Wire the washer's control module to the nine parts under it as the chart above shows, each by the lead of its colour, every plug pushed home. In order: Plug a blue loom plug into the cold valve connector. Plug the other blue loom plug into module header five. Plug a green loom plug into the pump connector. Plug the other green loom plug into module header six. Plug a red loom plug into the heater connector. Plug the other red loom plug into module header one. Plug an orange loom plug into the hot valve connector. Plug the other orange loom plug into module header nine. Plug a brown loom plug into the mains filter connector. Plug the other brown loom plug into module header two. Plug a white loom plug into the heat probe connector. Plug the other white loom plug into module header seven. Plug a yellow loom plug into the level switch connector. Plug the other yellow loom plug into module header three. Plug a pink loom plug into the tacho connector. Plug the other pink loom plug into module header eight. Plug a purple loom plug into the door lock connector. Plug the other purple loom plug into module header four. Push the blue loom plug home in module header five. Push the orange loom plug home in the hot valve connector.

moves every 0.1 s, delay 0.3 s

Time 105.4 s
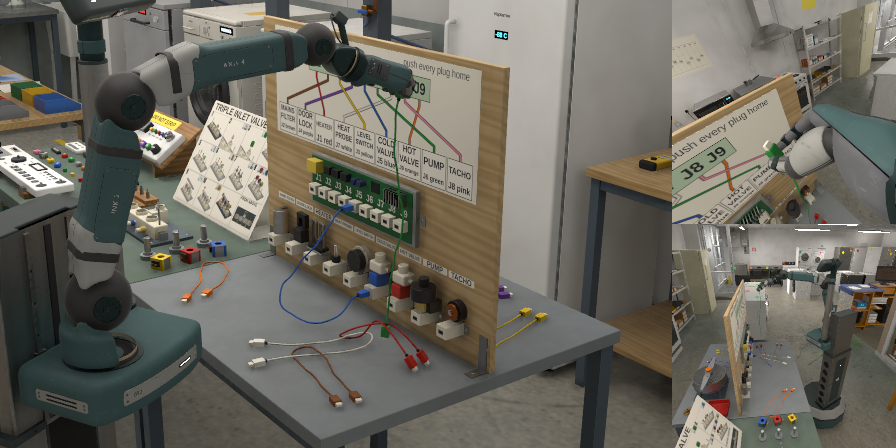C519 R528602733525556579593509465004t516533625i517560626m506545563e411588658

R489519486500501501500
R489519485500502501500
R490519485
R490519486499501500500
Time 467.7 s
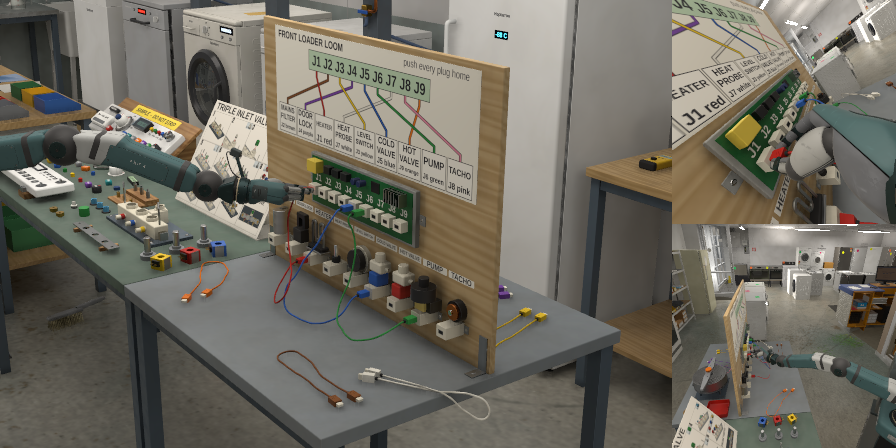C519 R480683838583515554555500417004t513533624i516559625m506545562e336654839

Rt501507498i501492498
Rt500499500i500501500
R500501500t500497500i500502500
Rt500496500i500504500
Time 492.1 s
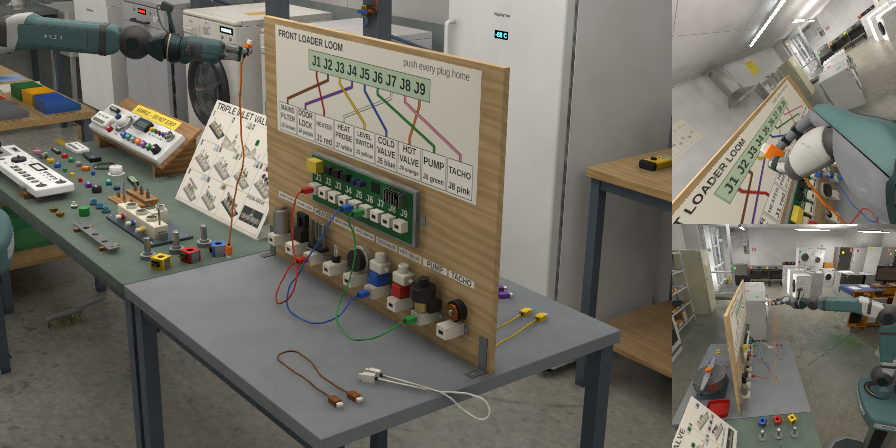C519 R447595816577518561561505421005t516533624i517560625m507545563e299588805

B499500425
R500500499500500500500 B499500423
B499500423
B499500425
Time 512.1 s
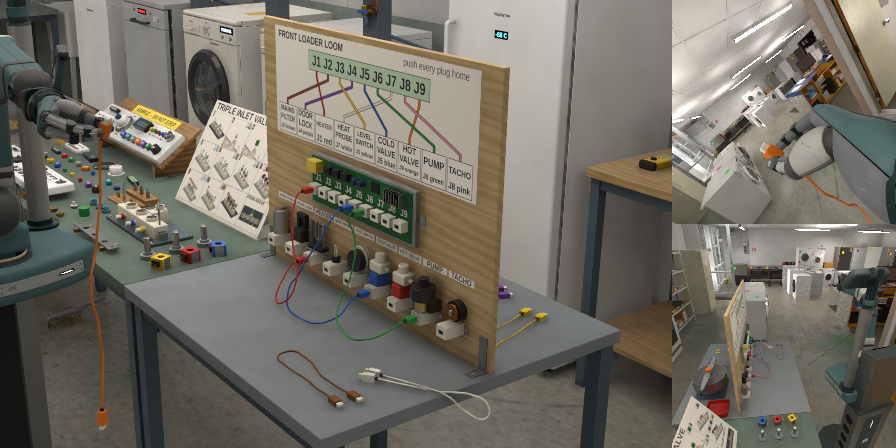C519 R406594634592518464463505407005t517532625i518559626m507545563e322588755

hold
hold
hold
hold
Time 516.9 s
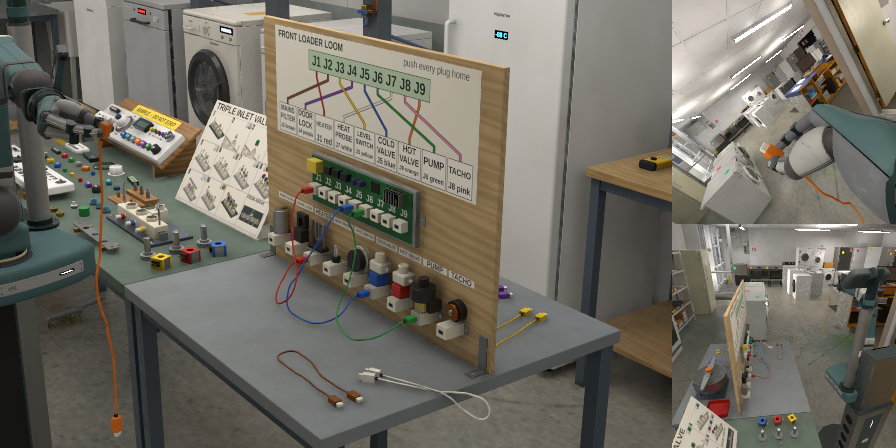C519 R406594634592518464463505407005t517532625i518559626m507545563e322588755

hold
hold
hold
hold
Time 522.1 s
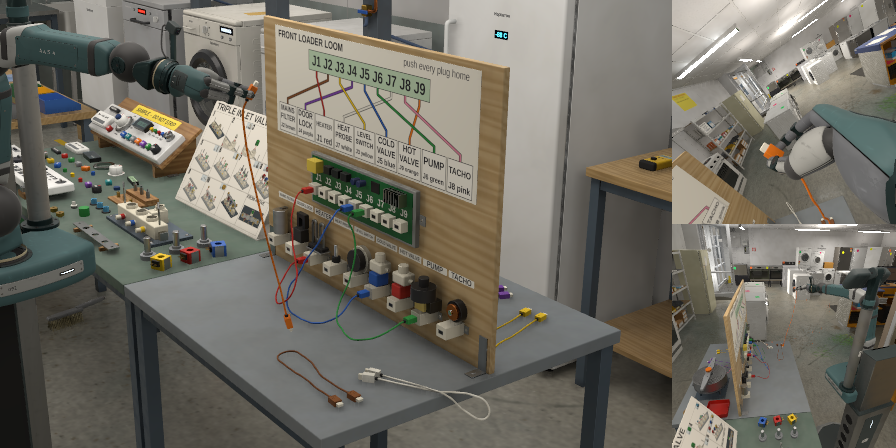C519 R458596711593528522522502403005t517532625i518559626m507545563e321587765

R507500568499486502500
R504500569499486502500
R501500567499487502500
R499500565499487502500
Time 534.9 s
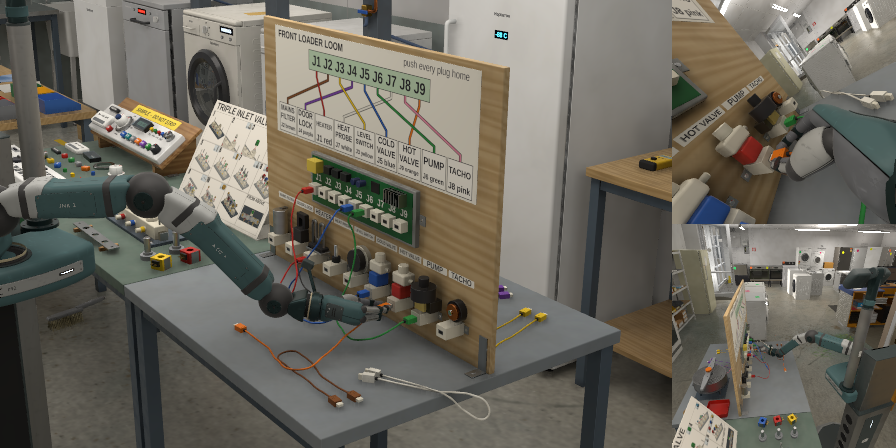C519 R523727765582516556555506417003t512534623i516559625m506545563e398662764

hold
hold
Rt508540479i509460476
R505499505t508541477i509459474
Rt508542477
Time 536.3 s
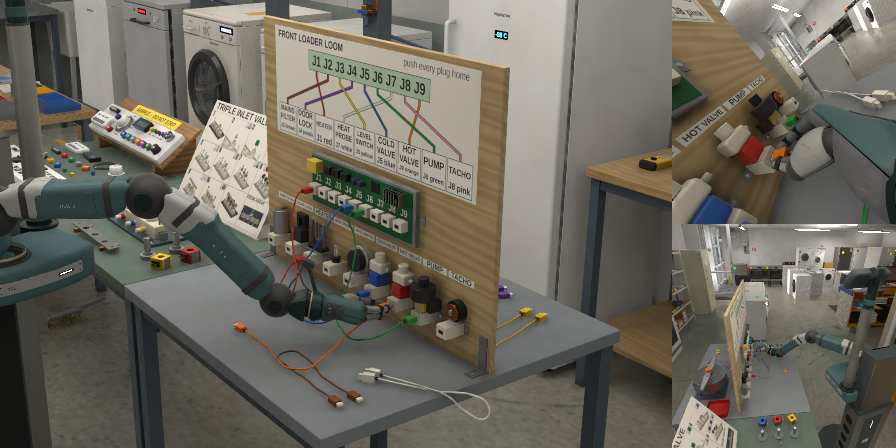C519 R523727765581516556556506417003t512535623i516560625m506545563e399662764

R500499506
hold
R503499506
R504499507
R505499508
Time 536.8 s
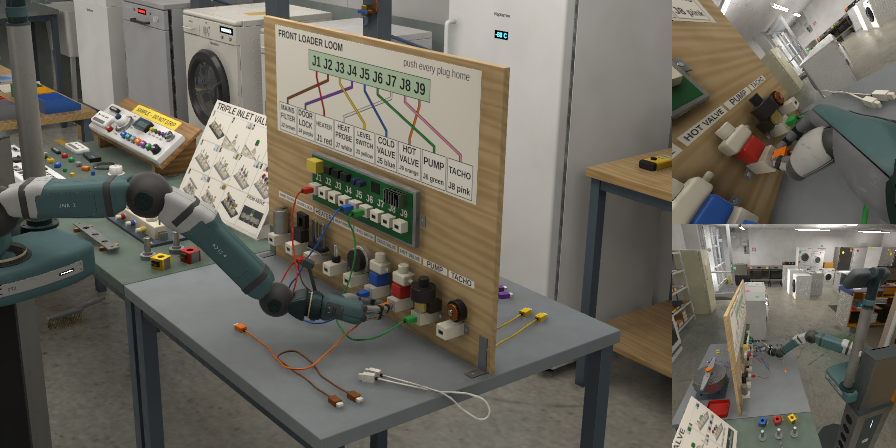C519 R523727766581516556556506417002t512536623i516562626m506545563e398661764

R506499509500499500500
R507499509
R507499509
hold
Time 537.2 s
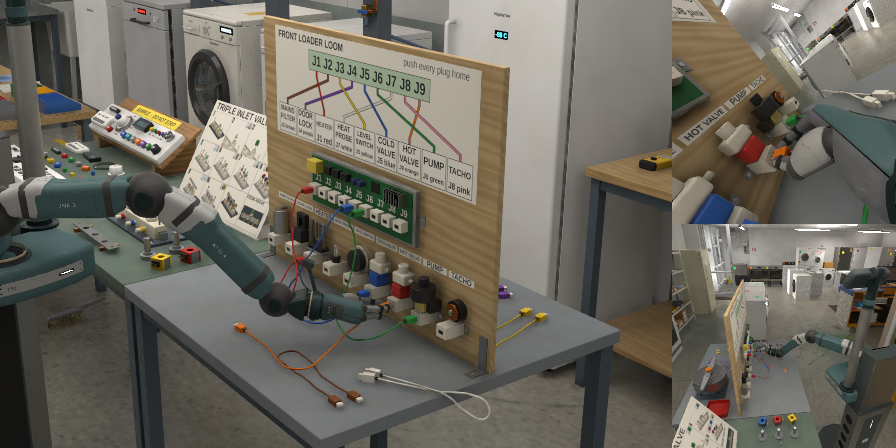C519 R523727766581516556556506417002t511537623i516562626m506545563e398662764

hold
R506500509t511543473i511452468
R506500510t511544472i511451466
R507500511
R509500511
R509500510499499499500
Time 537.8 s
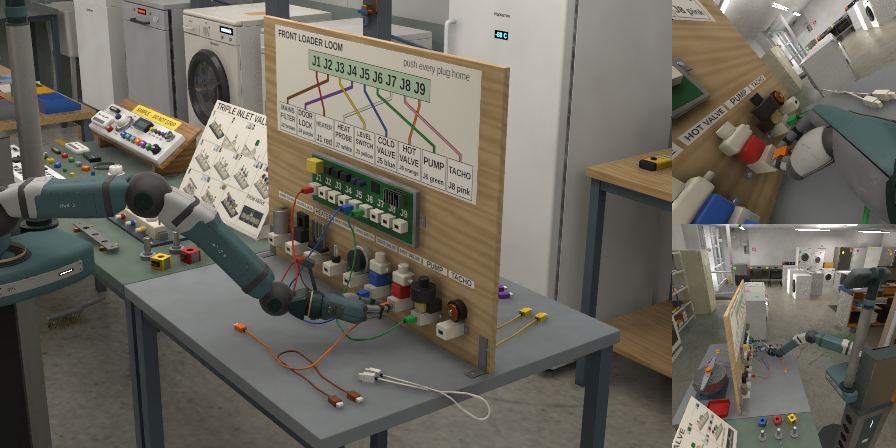C519 R523727766581516556556506417001t511537622i515563626m506545563e398662764

hold
hold
R506500508500499500500
R504500508
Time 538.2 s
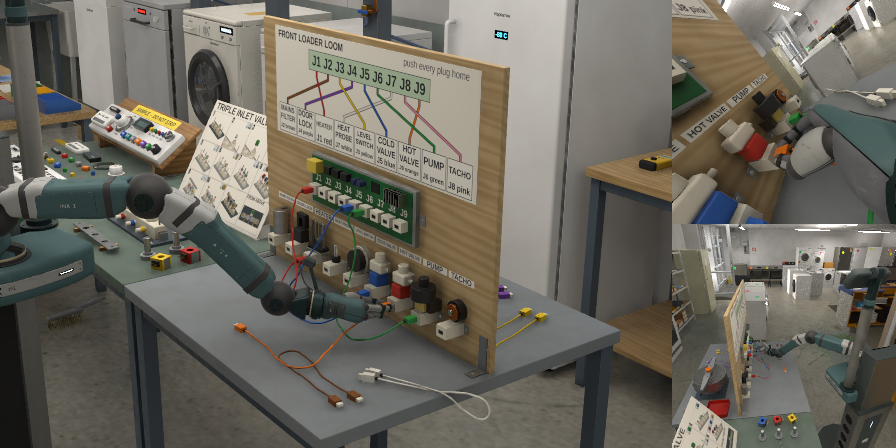C519 R524727767581516556556506418000t512540622i515565626m506545563e399663764

R501500506
R500500505
R501500506
R502500507
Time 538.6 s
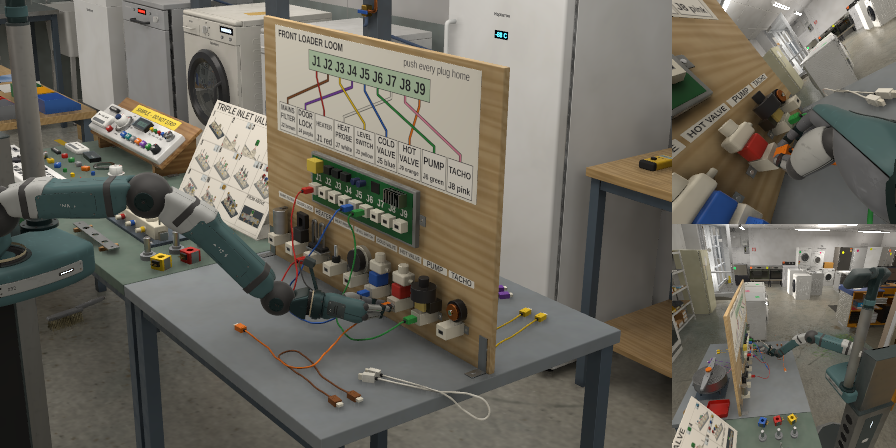C519 R524727767581516556556506418000t512540622i515565626m506545563e399662764

R504500508
R505500508
R506500508
R506500509
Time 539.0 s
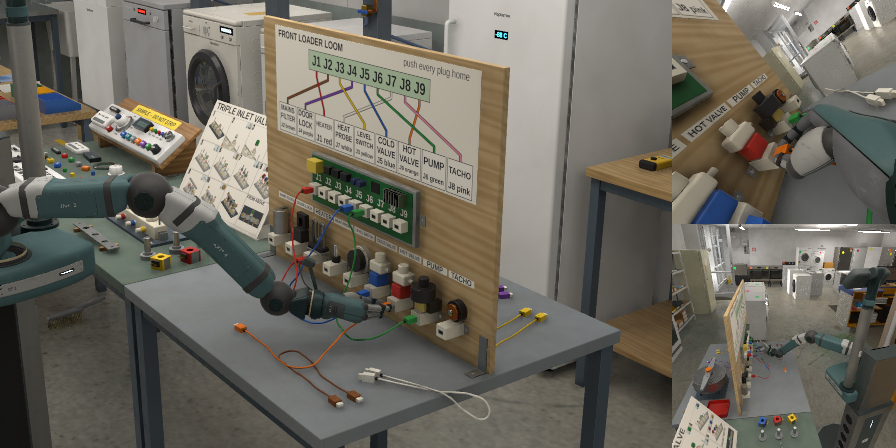C519 R524727767581516557556506418000t512541621i515566626m506545563e399662764

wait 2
R505500505t509535479i510451472m500500499
R503501502500500499500t507530484i508456478
R502501501t507524489i507462484
R501502500500500500500t506521492i506466487
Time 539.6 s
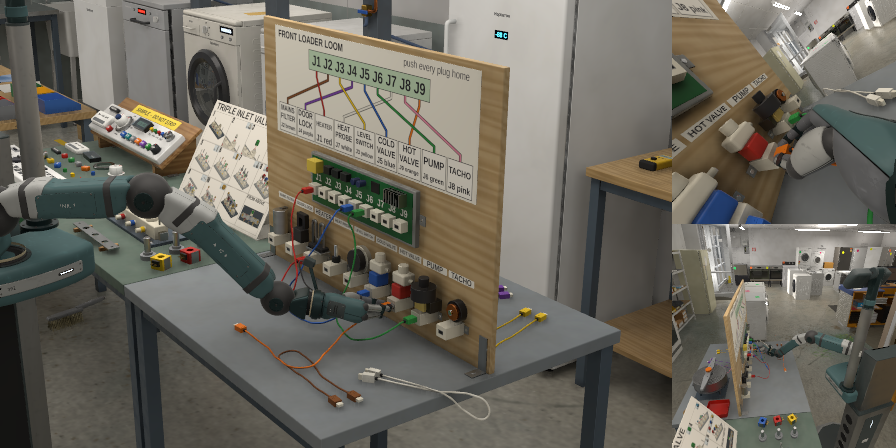C519 R524727767581516557556506418000t512540622i515566626m506545563e399662765

R501502501t505515495i504475491m500500502
R501501502t503503499i501491497m500499504
Rt503494500i500503499m500499509
Rt502492500i499504499m500499507
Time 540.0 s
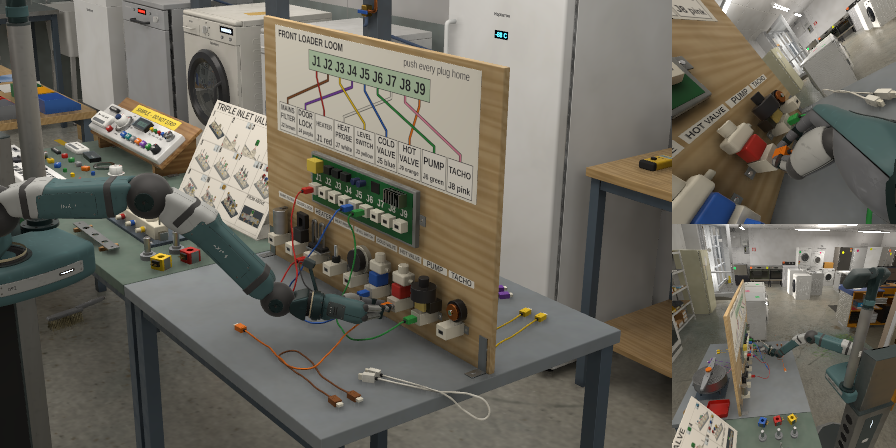C519 R524727766581516556556506417002t512536623i515562626m506545562e399662764

Rt502493501i499504500m500500506
Rm500500505
Rt500499500i500501500m499500506
Rt500501500i500499500m499501506
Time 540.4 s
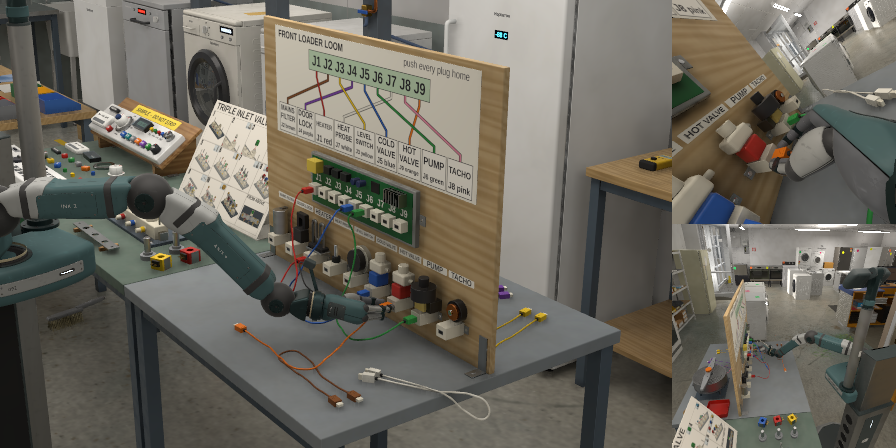C519 R524727767581516556556506417008t515531624i515564625m507543569e399663764

Rm499501506
R501500500
hold
hold
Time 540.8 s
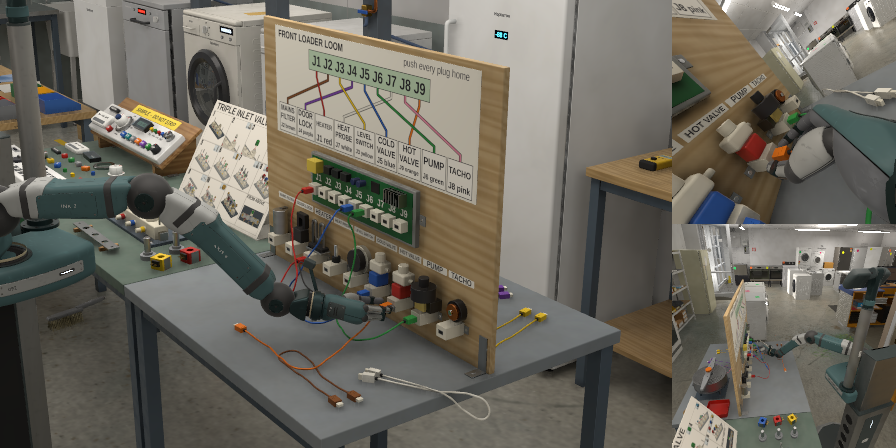C519 R524727767581516556556506417013t515527624i515567626m506543574e399663764

R499501498497500498500
R498502495495500496500
R498502496
Rm500501501
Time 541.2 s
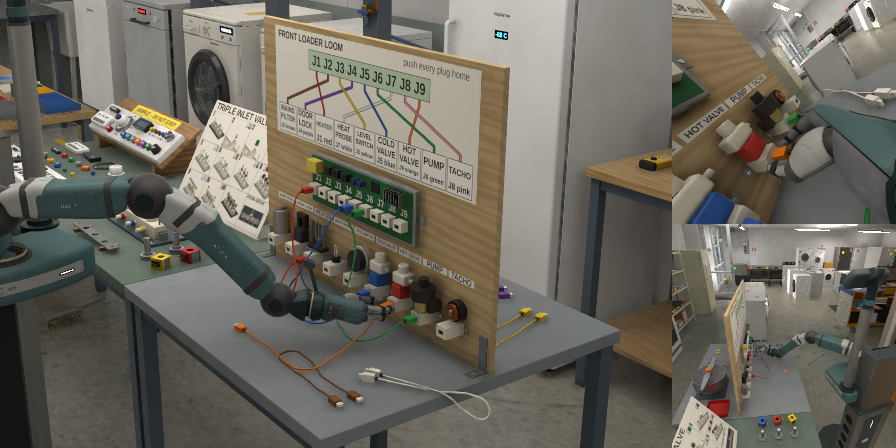C519 R524727766581516556556506417012t515528624i515566626m506543576e399662764

hold
hold
Rt500505500i501494500m500500497
hold
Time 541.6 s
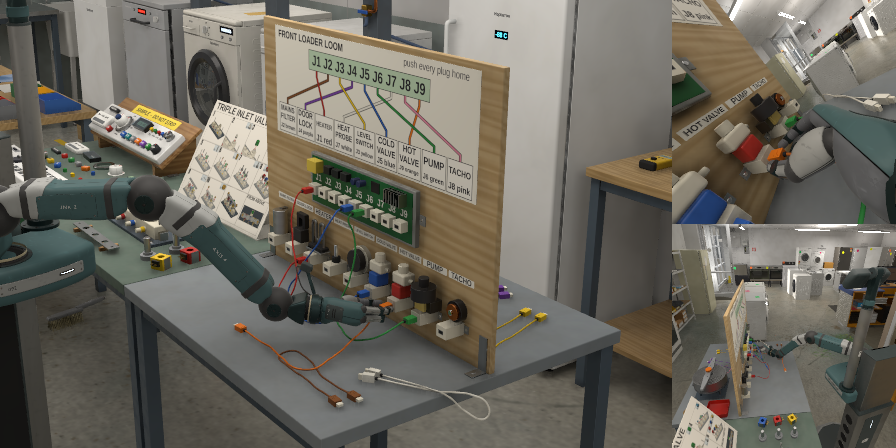C519 R523728765582516555556500417012t515528624i515566626m506544578e399663763

Rt500505500i501494500
Rt500501500i500498500
Rt501512497i502487496m500500498
Rt502524491i504475490m500500497
Rt504532486i506468484m500500497
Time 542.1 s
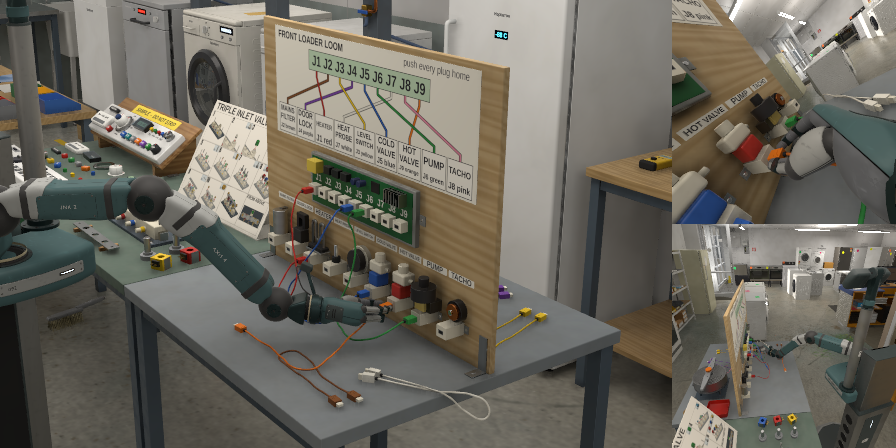C519 R523728765582516555556500417006t515531625i516562626m506544575e399663763

Rt503531486m500500497
Rm500500497
Rm500500497
Ri506469485m500500497
hold
Rm500500497
hold
R501500500t503531486m500500497
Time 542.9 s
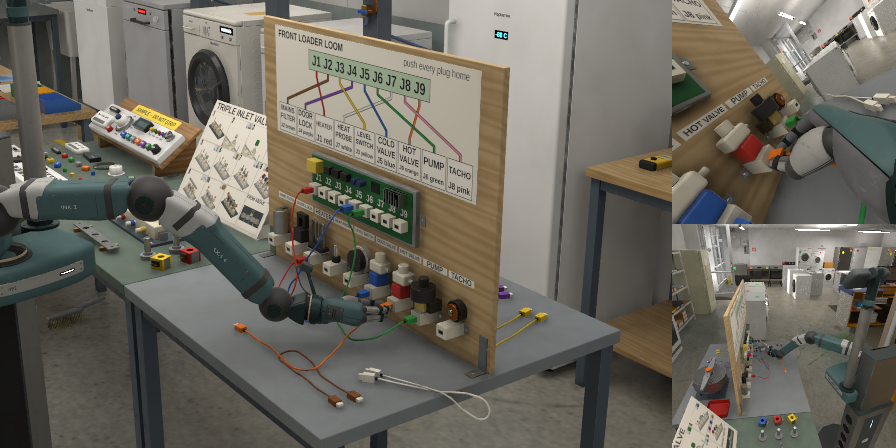C519 R523728765582516555556500417004t515533624i516560626m506544569e399664763

R502500502
R503500503m500500497
R505500504
R506500505
R507500505500499500500
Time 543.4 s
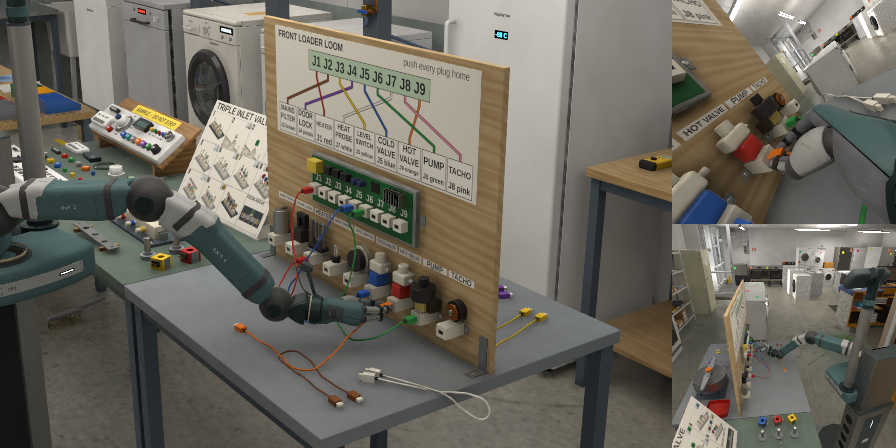C519 R523728765582516555556500417004t515533624i516560626m506545565e399664763

R507501505
R508501507
R508501507
hold
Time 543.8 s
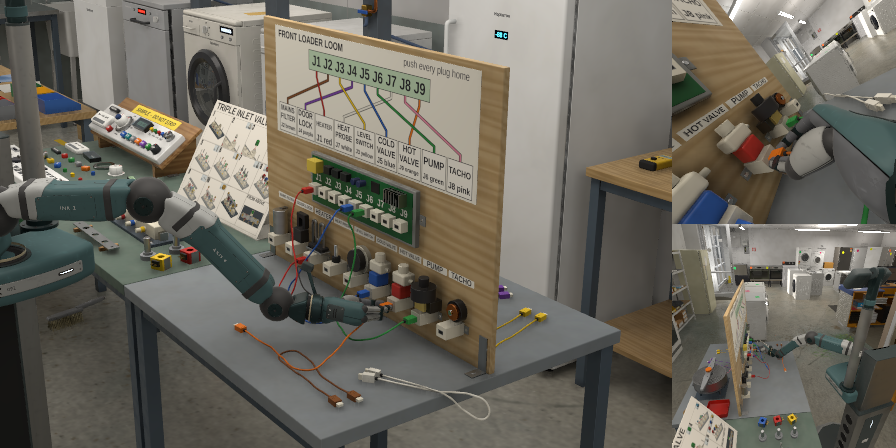C519 R524728765582515556556500417004t515533624i516559626m506545564e399665764

hold
R505501505t503527489i505472487m500501499
R503501503t502524491i504475489
R502501502499500500500t502522492i504477491
R500501500t502521493i503478491
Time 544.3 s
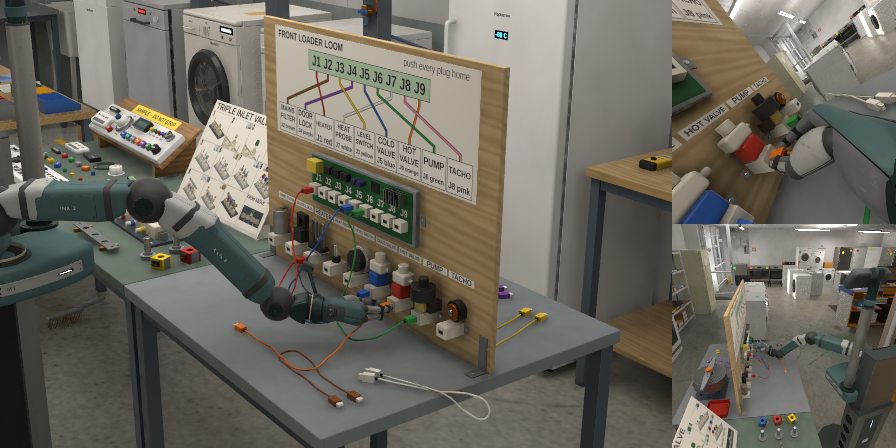C519 R524728766582515556556500417003t515534624i516560626m506545563e399665764

Rt501515495i501484494m500500502
Rt500504499i500496498m500498507
Rt500496500i499505500m500499507
R501501500t500495500i500506500m500499509
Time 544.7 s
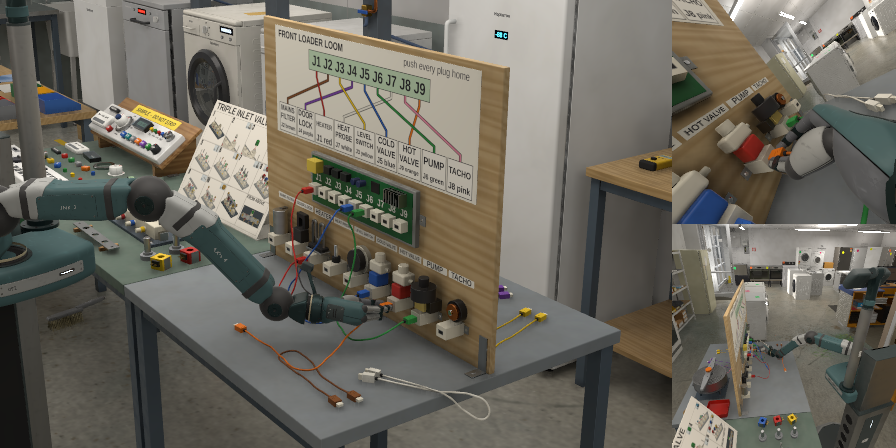C519 R524728765582516555556500417005t515533624i516560626m506546563e399664764

Rt500494500i500505500m500500507
Rt500497500m500499506
Ri499500500m500501505
Rm500501504
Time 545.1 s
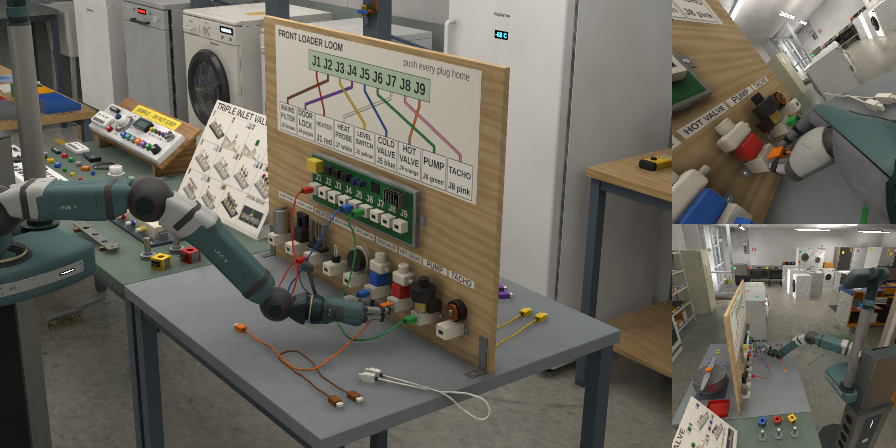C519 R524728765582516555556500417010t515529624i516565626m506544571e399664764

R501500502
hold
hold
hold
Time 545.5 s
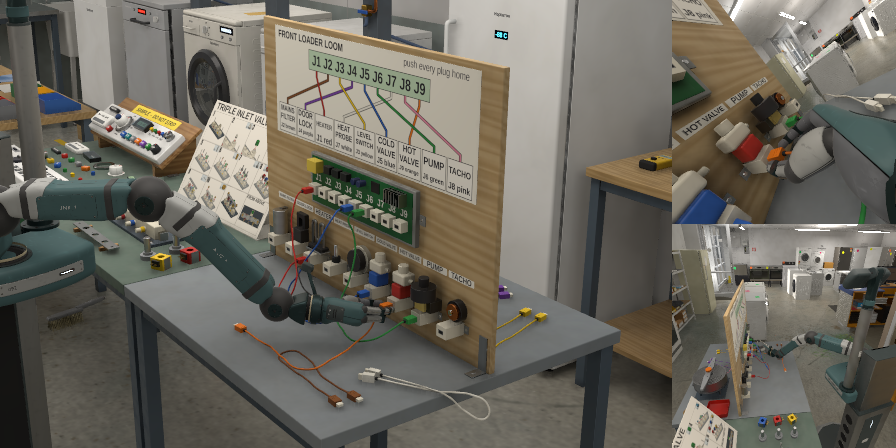C519 R524728765582516555556500417013t515527624i515566626m507544576e399664763

R494498496500501500500m499500501
R487497491t500496500i500504500
R485497489500502500500m499500500
R486498491t500497500m500500498
R492499495
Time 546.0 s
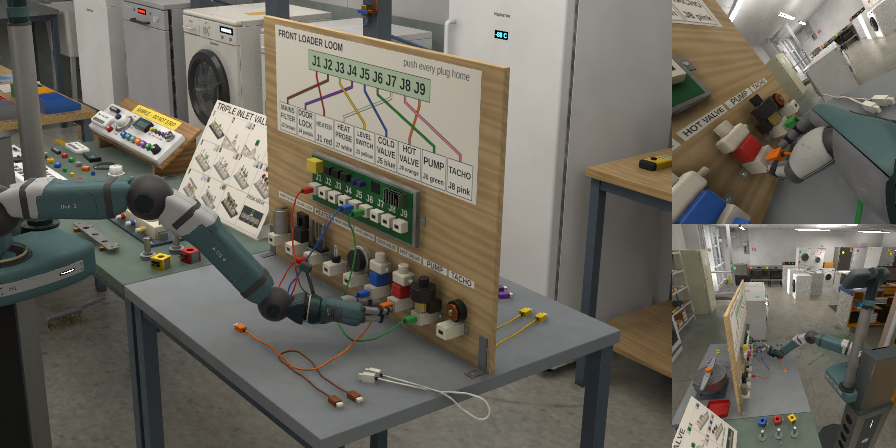C519 R523728765582516555556500417013t515527624i515566626m506544576e399663763

hold
hold
hold
hold
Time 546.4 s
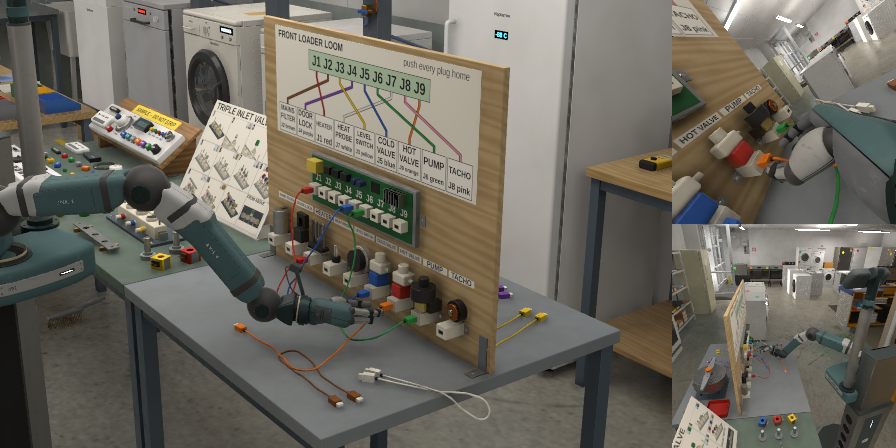C519 R517727761583516553554500416018t515524624i515569626m506544575e398657762

R489499492500501500500
R477498482500503500500
R464496474500504500500
R455494471500505500500
R450486480499504503500
R450477493498502507500
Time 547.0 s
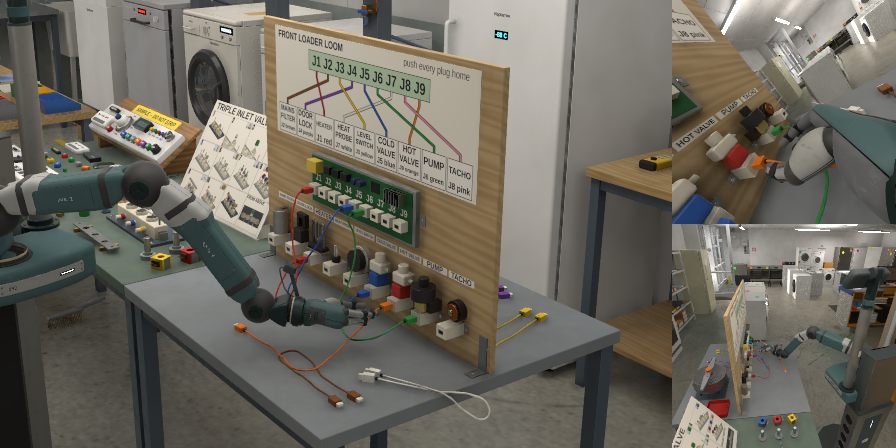C519 R514727759584516552553500415018t515524624i515570626m506544575e397654760

R458467512497498510500
R468460528495495513500
R474458536494493515500
R475457538494491516500
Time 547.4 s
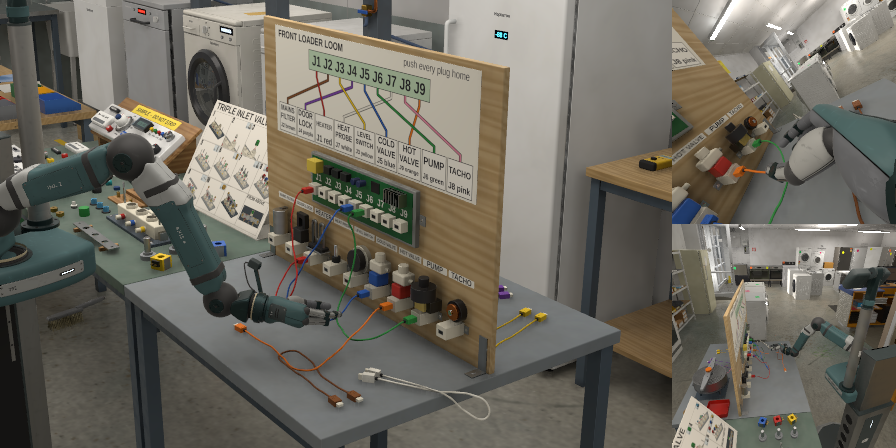C519 R492721749586521547548501412018t515524624i515570626m506544575e390636756

R474456538494491515500
R475458536495491514500
R480465530495492512500
R485474522496494509500
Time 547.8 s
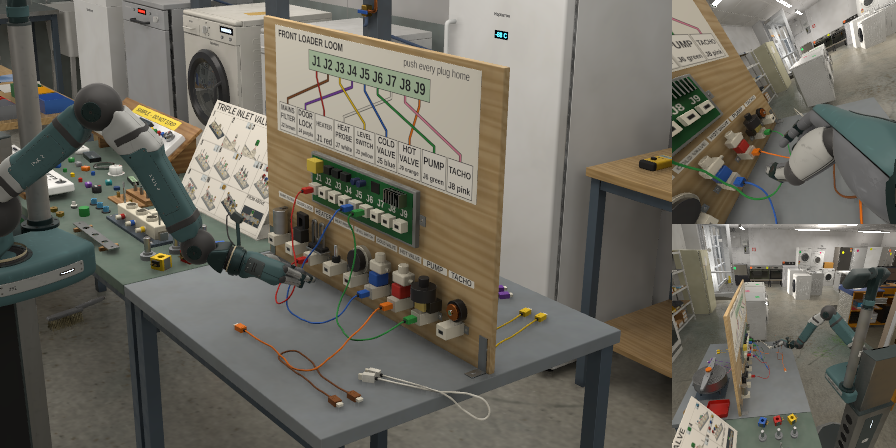C519 R480707760577539551554505416018t515524624i515570626m506544575e373611763

R492486513498496505500
hold
hold
hold
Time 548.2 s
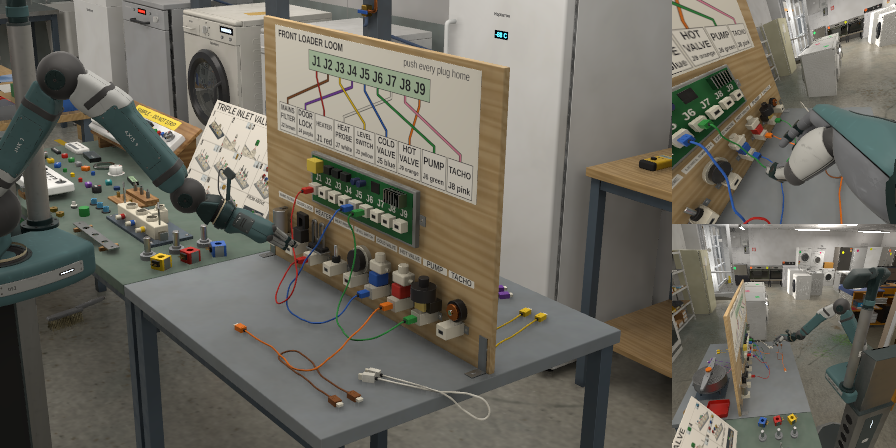C519 R469690774560557556562510422018t515524624i515570626m506544575e356598767

hold
hold
B502500497
B508500489
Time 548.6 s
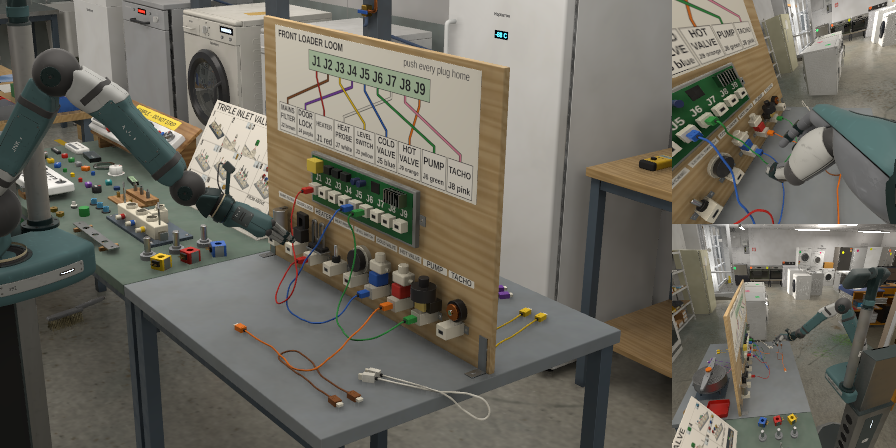C519 R469689775559558556563511423018t515524624i515570626m506544575e355597768

B517500477
B527499465
R501501497 B535499454
B542498445
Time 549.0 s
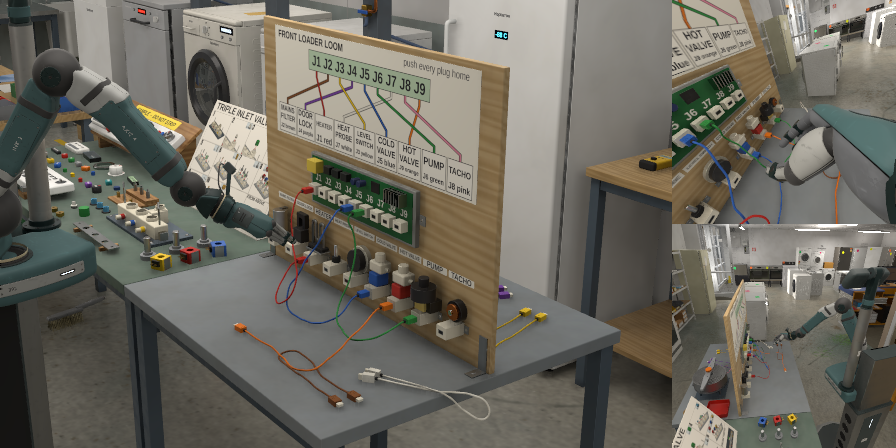C519 R470689771560558555562510422018t515524624i515570626m506544575e356597766

B548497437
B553497431
R500500498501500500500 B556496428
B559496423
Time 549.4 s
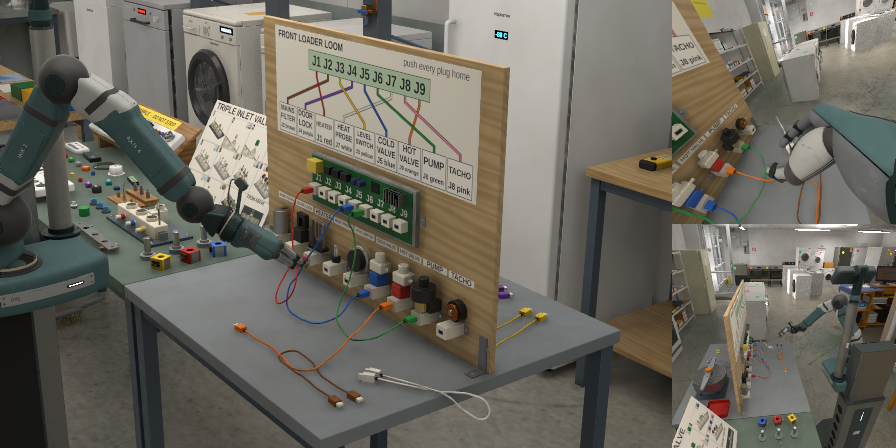C519 R477689740566558547552510415018t515524624i515570626m506544575e363597749

B560496423
R499500499500500500500 B559496424
B557496426
R499499500 B553496431
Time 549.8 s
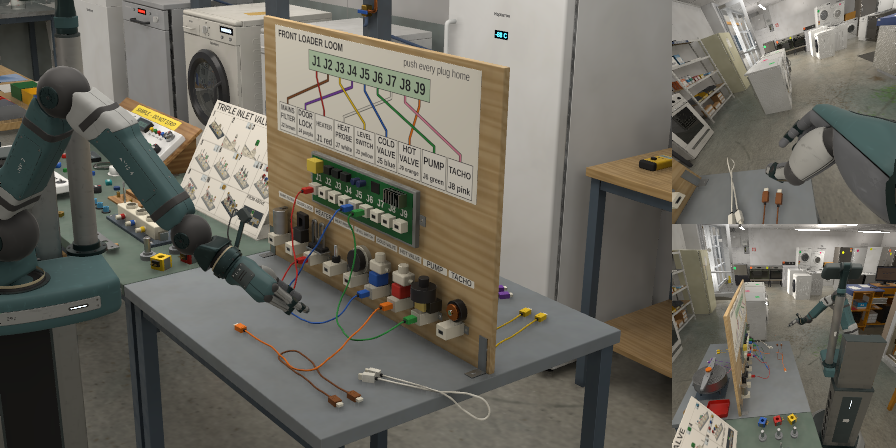C519 R480689684575558532531511406018t515524624i515570626m506544575e371597718

B549497437
B542497447
B535498455
R500499501 B527498466
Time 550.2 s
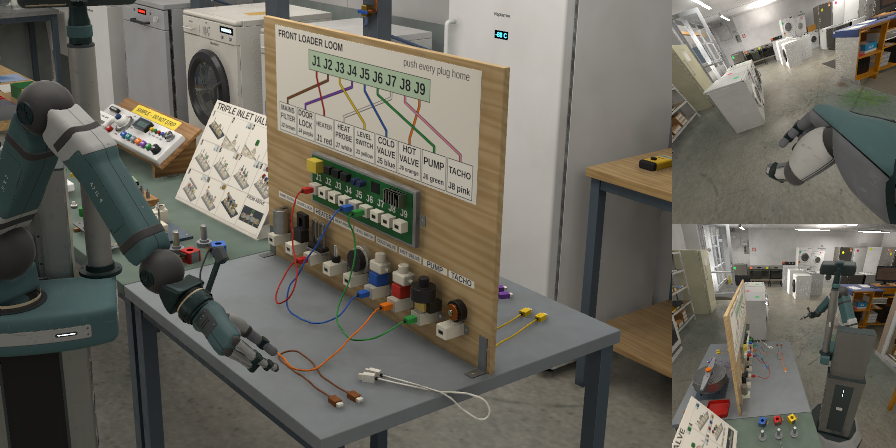C519 R468689621581558512507511401018t515524624i515570626m506544575e371597685

R500499502 B518499478
B509499489
R500500502 B504499499
B505499507
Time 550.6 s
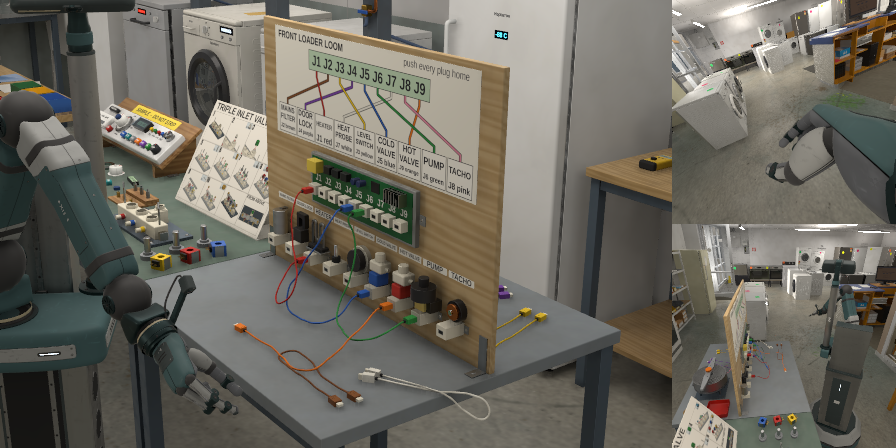C519 R457689591582558502494511401018t515524624i515570626m506544575e368597664

B511499515
B517499523
R500500500 B523500532
R501500501 B527500541
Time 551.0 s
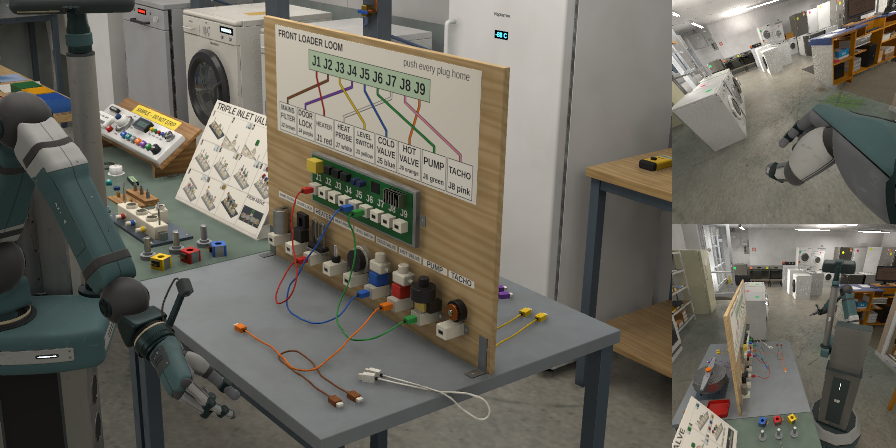C519 R457689590582558502494511401018t515524624i515570626m506544575e368597661

B532501548
R501500500500500501500 B537501555
B542502561
R500500500500500500500 B546503568
